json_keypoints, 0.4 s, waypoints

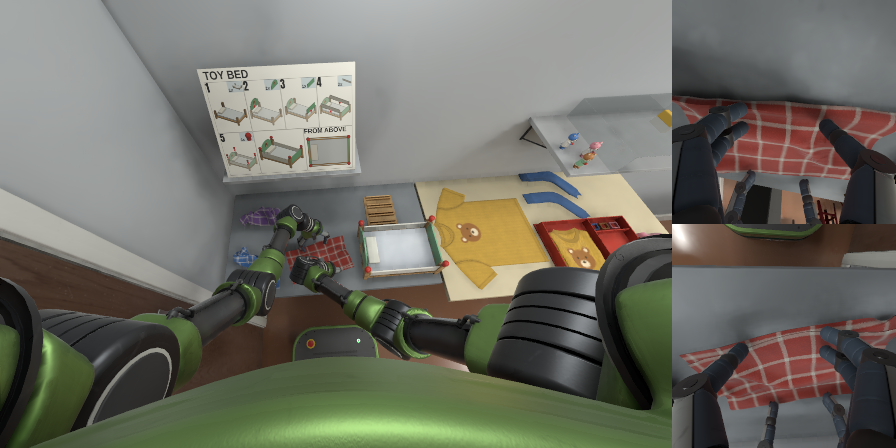R 389 32 26, 18 6 -98, -14 99 4, 79, tips 0 -49 146, 12 47 147, -12 47 147. L 521 67 29, -14 0 -99, 25 -97 -3, 79, tips 0 48 145, 12 -48 147, -12 -47 147. Base. Camera 98 -3 1004, 47 -3 -88, -6 -100 0
{"right": {"points": [367.0, 25.1, 143.4, 395.7, -16.7, 23.9, 382.3, 81.4, 27.4], "thumb": [0.0, -48.8, 145.5], "index": [11.5, 47.5, 146.8], "middle": [-11.5, 47.2, 146.6]}, "left": {"points": [538.4, 67.5, 147.6, 533.6, 19.4, 27.2, 509.0, 115.0, 30.5], "thumb": [0.0, 48.4, 145.5], "index": [11.5, -47.7, 146.9], "middle": [-11.5, -47.2, 146.7]}, "base": [0.0, 0.0, 0.000]}

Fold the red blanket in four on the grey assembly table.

{"right": {"points": [368.1, 24.9, 135.2, 396.9, -17.0, 15.7, 383.5, 81.4, 19.3], "thumb": [0.0, -49.1, 145.5], "index": [11.5, 48.1, 146.7], "middle": [-11.5, 47.3, 146.6]}, "left": {"points": [535.9, 68.3, 136.0, 531.6, 19.8, 15.6, 506.1, 115.9, 18.9], "thumb": [0.0, 48.3, 145.4], "index": [11.5, -48.1, 146.9], "middle": [-11.5, -47.2, 146.4]}, "base": [0.0, -0.1, 0.000]}
